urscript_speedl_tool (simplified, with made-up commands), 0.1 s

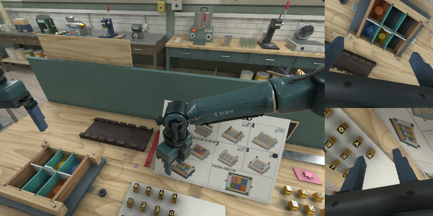R 38 456 308, 1 100 0, 69 0 72, 46. L -371 279 304, 0 100 1, -100 0 0, 110. Base. Head 0 36. Camera 594, 0 59 81, 100 0 0

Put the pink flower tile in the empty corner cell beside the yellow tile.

right: speedl(in_tool([-0.236, 0.142, -0.003, -0.01, 0.00, 0.48]), a=5)
right: rq_move(149)
left: speedl(in_tool([0.000, 0.000, 0.000, 0.00, 0.00, 0.00]), a=5)
left: rq_move(0)
set_base([0.000, 0.000, 0.00])
set_head([0.00, 0.00])
